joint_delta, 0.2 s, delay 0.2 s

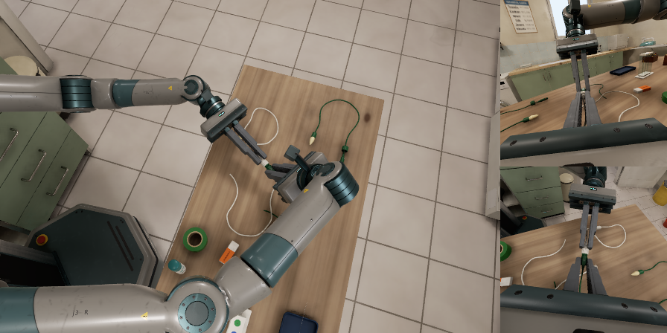R joints 79 35 -76 50 -66 88 -87, 745 -265 897, -11 58 -81, 98 18 0, 15. L joints 48 1 -43 62 -80 46 -69, 736 -213 898, 18 -97 -15, -98 -18 -1, 9. Torso joints 669. Camera 514 -514 1742, 20 32 -92, 84 -55 0

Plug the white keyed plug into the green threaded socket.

R500500500500499500500485 L501502500500501502501534
